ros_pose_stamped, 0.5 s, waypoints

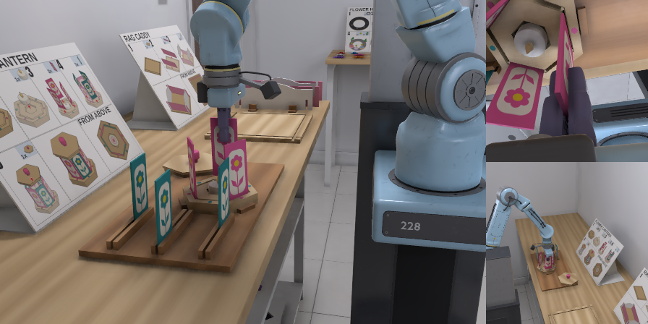R 152 -373 122, 0 0 -100, -100 -1 0, 2. Camera 968 -120 356, -91 -25 -32, -25 97 -3
pose: {position: {x: 0.1517, y: -0.3727, z: 0.1220}, orientation: {x: 0.709, y: -0.705, z: -0.001, w: 0.001}}
gripper: {position: 0.0016}

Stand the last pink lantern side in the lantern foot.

pose: {position: {x: 0.1519, y: -0.3718, z: 0.1150}, orientation: {x: 0.710, y: -0.704, z: -0.002, w: 0.000}}
gripper: {position: 0.0000}
